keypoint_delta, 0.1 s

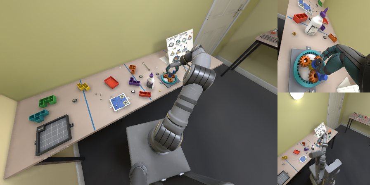R 255 512 541, 1 100 0, -97 1 26, 31, tips 13 18 104, 20 61 105, 5 61 105. Base. Camera 586, 0 82 57, 100 0 0

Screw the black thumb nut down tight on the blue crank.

R501502499503501526493500474t500500500i500499500m500500500 B500500500
